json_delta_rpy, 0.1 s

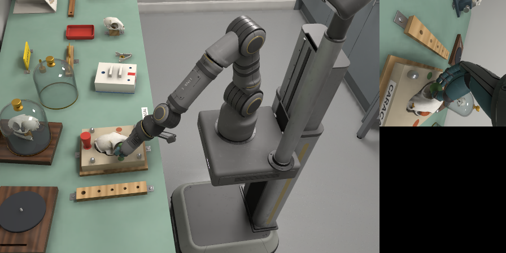R 461 81 85, 34 -56 -76, 73 66 -16, 19, tips 13 18 105, 20 50 106, 6 49 106. Base. Camera 456 855 1079, -17 -64 -75, -98 17 8

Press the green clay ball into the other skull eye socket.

{"arm": {"position": {"x": 2.4, "y": -1.9, "z": -4.2}, "grip": 0.05}}
